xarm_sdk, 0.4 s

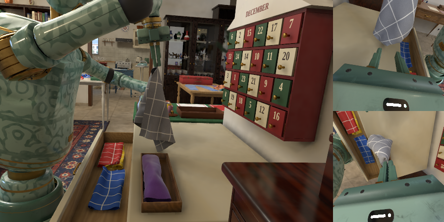R 482 -12 1100, 18 0 -98, 98 0 18, 3. L 488 170 868, 0 -91 -42, -100 1 -1, 38. Base. Camera 414 -885 1118, 12 97 -21, 99 -11 6
right.set_servo_cartesian([482.0, -11.7, 1100.1, 169.6, 0.3, 90.0])
right.set_gripper_position(27)
left.set_servo_cartesian([488.0, 170.3, 867.7, -179.0, -65.4, -91.3])
left.set_gripper_position(292)
base.move(0.0, 0.0, 0.0)

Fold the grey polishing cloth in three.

right.set_servo_cartesian([481.9, -11.6, 1100.1, 169.6, 0.3, 90.1])
right.set_gripper_position(43)
